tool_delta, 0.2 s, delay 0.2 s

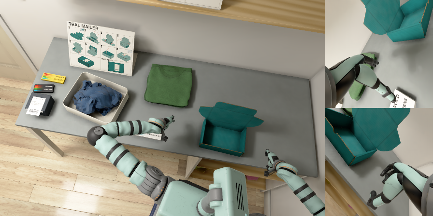R 629 1370 349, 0 100 -1, 4 1 100, 31, tips 13 9 92, 13 70 91, 5 36 63. L 99 1386 547, 1 100 3, -67 3 -75, 81, tips 13 11 103, 18 -89 104, 4 -90 105. Base. Camera 1496, 5 90 43, 100 -5 0

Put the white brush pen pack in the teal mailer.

R500500500500500500499t500500500i500500500m500500501 L457544499499499466500t500500501i500500500m500500500 B500500500
